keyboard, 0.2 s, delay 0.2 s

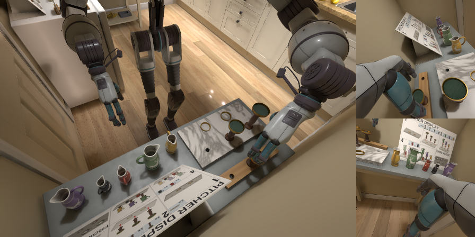R -209 615 465, 22 97 0, 20 -5 -98, 119, tips 21 -14 152, 30 130 154, 6 130 155. L 310 497 256, 0 100 0, 62 0 78, 86, tips 21 -4 153, 30 -111 155, 5 -111 155. Base. Camera 640, 6 82 57, 100 -7 0

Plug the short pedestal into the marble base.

L> d2 f5 s3
